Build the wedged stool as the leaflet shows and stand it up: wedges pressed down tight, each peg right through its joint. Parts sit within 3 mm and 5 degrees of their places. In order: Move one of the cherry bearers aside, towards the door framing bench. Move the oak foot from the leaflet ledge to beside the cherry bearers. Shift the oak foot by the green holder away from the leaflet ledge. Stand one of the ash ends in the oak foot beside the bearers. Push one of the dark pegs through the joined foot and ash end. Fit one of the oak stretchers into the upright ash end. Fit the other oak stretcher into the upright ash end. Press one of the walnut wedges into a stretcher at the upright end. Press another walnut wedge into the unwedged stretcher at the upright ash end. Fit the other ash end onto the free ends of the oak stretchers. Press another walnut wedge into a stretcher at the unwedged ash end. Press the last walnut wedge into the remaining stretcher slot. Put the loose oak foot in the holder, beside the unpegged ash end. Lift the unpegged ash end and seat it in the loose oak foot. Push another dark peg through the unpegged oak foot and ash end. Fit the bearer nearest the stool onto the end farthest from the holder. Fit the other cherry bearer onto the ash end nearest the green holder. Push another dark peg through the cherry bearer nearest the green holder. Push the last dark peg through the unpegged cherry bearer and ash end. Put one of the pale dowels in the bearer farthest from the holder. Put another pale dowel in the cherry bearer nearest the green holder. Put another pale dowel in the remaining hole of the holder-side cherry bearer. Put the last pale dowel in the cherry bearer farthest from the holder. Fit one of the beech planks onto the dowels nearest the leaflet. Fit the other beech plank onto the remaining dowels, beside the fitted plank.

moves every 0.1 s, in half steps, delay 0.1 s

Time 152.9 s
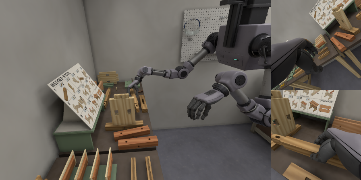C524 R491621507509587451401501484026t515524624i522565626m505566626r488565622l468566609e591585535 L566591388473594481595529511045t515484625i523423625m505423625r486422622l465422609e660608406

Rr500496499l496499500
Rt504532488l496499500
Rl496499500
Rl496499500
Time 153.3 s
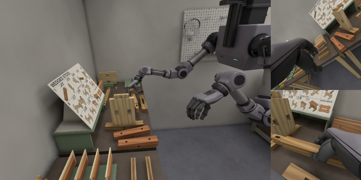C524 R491622507509587451401501484026t515524624i522565626m505566626r488566622l468566609e591585535 L566591388473594481595529511045t515484625i523423625m505423625r486422622l465422609e660608406

Ri499480493r500495498l496499500
Rl496499500
R497496500l496499500 L496502502500502500500
R493488499500502500500 L489506504500504497500
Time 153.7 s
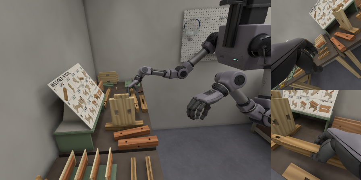C524 R491622507509587451401501484026t515524624i522565626m505566626r488566622l468566609e591585535 L566591388473594481595529511045t515484625i523423625m505423625r486422622l465422609e660608406

R484476494499506502500 L476510506498510493500
R475464489499510502500 L460516513496520489500
R470460483499512502500 L448520522496526486500
R472466474500510503500 L443520528496530486500
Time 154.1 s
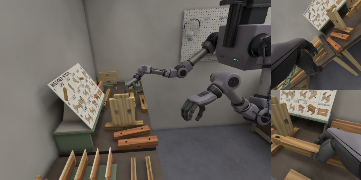C524 R486615505505586449400500491026t515524624i522565626m505566626r488566622l468566609e588581533 L558595391479596482598521497045t515484625i523423625m505423625r486422622l465422609e650607410

R480480471500508503500 L442516532495532488500
R491496474 L445512535496534489500
R497502482500502500500 L444506542496536492500
L447502544497534495500
